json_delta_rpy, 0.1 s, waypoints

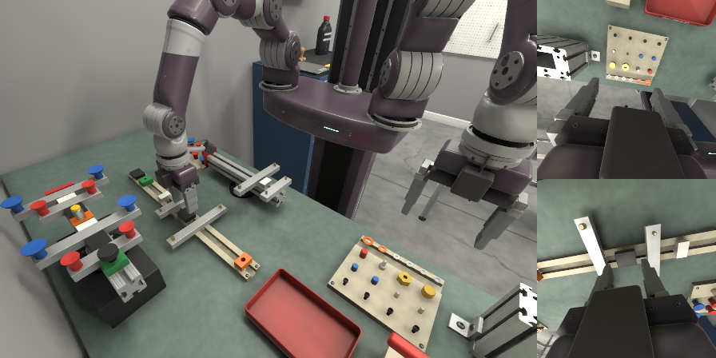R 499 -127 64, 0 0 -100, 2 -100 0, 51. L 320 371 219, 0 1 -100, 0 -100 -1, 94. Base. Camera 710 333 501, -60 -51 -61, -66 75 3

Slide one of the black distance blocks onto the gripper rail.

{"right": {"position": {"x": 0.0, "y": 0.2, "z": -0.1}, "rotation": {"roll": -0.6, "pitch": -0.2, "yaw": 0.1}}, "left": {"position": {"x": 0.4, "y": -0.4, "z": -0.3}, "rotation": {"roll": -0.4, "pitch": 0.1, "yaw": 0.0}}, "base": {"forward": -0.1, "left": 0.1, "turn_left": 0.0}}
